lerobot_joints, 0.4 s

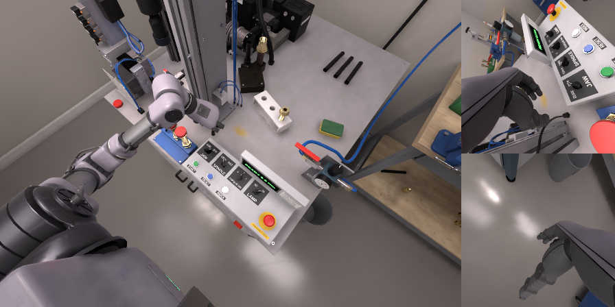R joints -29 11 63 0 -41 0, 7 -413 589, -67 -19 -71, 73 -5 -68, 96, tips 15 -12 123, 26 106 124, 5 106 125, -16 106 122, -40 102 103. L joints -1 40 128 57 -85 -53, 432 332 1017, 28 22 -93, -28 95 14, 40, tips 15 -19 124, 23 -74 125, 5 -75 125, -11 -40 66, -27 -38 60. Torso joints 547. Base. Head 40 68. Camera 203 36 1635, 29 24 -93, 64 -77 0
{"right_j1.pos": -28.7, "right_j2.pos": 11.4, "right_j3.pos": 63.3, "right_j4.pos": -0.5, "right_j5.pos": -40.5, "right_j6.pos": 0.4, "right_grip.pos": 100, "right_thumb_x.pos": 15.0, "right_thumb_y.pos": -12.1, "right_thumb_z.pos": 123.0, "right_index_x.pos": 25.9, "right_index_y.pos": 105.5, "right_index_z.pos": 124.4, "right_middle_x.pos": 5.0, "right_middle_y.pos": 106.4, "right_middle_z.pos": 125.3, "right_ring_x.pos": -16.1, "right_ring_y.pos": 106.3, "right_ring_z.pos": 121.7, "right_little_x.pos": -39.7, "right_little_y.pos": 102.1, "right_little_z.pos": 103.1, "left_j1.pos": -0.9, "left_j2.pos": 40.2, "left_j3.pos": 127.8, "left_j4.pos": 56.8, "left_j5.pos": -84.9, "left_j6.pos": -52.7, "left_grip.pos": 42, "left_thumb_x.pos": 15.3, "left_thumb_y.pos": -19.1, "left_thumb_z.pos": 124.3, "left_index_x.pos": 23.0, "left_index_y.pos": -74.4, "left_index_z.pos": 125.2, "left_middle_x.pos": 5.0, "left_middle_y.pos": -74.7, "left_middle_z.pos": 125.3, "left_ring_x.pos": -11.3, "left_ring_y.pos": -40.2, "left_ring_z.pos": 66.1, "left_little_x.pos": -27.1, "left_little_y.pos": -37.9, "left_little_z.pos": 59.6, "t1.pos": 547.3, "forward.pos": 0.0, "left.pos": 0.0, "turn_left.pos": 0.0, "pan.pos": 39.7, "tilt.pos": 68.2}

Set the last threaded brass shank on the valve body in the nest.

{"right_j1.pos": -28.6, "right_j2.pos": 11.4, "right_j3.pos": 63.2, "right_j4.pos": -0.4, "right_j5.pos": -40.5, "right_j6.pos": 0.4, "right_grip.pos": 100, "right_thumb_x.pos": 15.0, "right_thumb_y.pos": -12.0, "right_thumb_z.pos": 123.1, "right_index_x.pos": 25.9, "right_index_y.pos": 105.4, "right_index_z.pos": 124.4, "right_middle_x.pos": 5.0, "right_middle_y.pos": 106.3, "right_middle_z.pos": 125.3, "right_ring_x.pos": -16.1, "right_ring_y.pos": 106.2, "right_ring_z.pos": 121.8, "right_little_x.pos": -39.7, "right_little_y.pos": 102.0, "right_little_z.pos": 103.2, "left_j1.pos": 5.1, "left_j2.pos": 11.1, "left_j3.pos": 121.0, "left_j4.pos": 22.5, "left_j5.pos": -81.3, "left_j6.pos": -39.2, "left_grip.pos": 42, "left_thumb_x.pos": 15.4, "left_thumb_y.pos": -19.2, "left_thumb_z.pos": 124.3, "left_index_x.pos": 23.0, "left_index_y.pos": -74.4, "left_index_z.pos": 125.2, "left_middle_x.pos": 5.0, "left_middle_y.pos": -74.7, "left_middle_z.pos": 125.2, "left_ring_x.pos": -11.4, "left_ring_y.pos": -40.2, "left_ring_z.pos": 66.2, "left_little_x.pos": -27.4, "left_little_y.pos": -37.9, "left_little_z.pos": 59.7, "t1.pos": 547.4, "forward.pos": 0.0, "left.pos": 0.0, "turn_left.pos": 0.0, "pan.pos": 39.5, "tilt.pos": 68.1}
